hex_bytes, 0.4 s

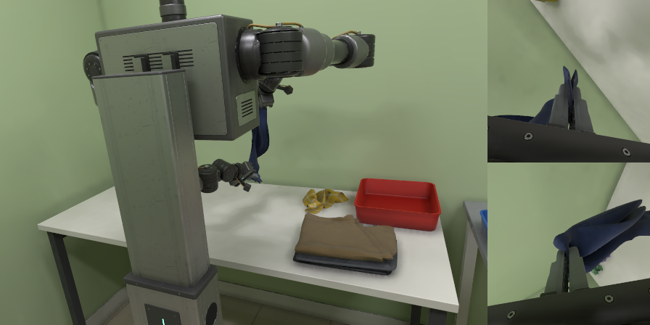R 51 181 1356, -17 52 84, 10 85 -51, 4. L 7 489 1347, 55 43 71, -76 62 22, 4. Base. Camera 636, -2 30 95, 100 8 0

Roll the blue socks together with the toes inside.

83E83C79B80B7CF7D6FB97E07E37E886F81F4B0FFF800800800
